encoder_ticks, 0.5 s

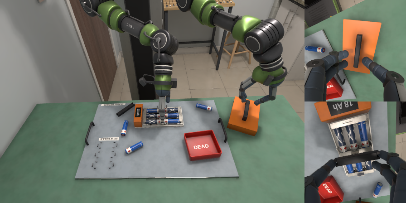R joints -50 13 69 -38 -63 -110, 442 121 74, 1 0 -100, -99 13 -1, 79, tips 0 -48 146, 12 54 146, -12 41 147. L joints 28 1 89 -20 -65 -139, 438 440 99, -6 -13 -99, 41 90 -15, 27, tips 0 23 146, 12 -22 146, -12 -22 146. Torso joints 820. Base. Camera 923 120 574, -71 -6 -70, -3 100 -6
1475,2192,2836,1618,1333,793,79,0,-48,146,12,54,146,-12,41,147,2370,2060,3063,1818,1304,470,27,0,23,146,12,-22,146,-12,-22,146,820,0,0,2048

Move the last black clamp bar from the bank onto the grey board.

1613,2010,3065,1635,1293,756,60,0,-41,146,12,43,147,-12,39,146,2371,2061,3062,1818,1305,470,27,0,23,146,12,-22,146,-12,-22,146,820,0,0,2048
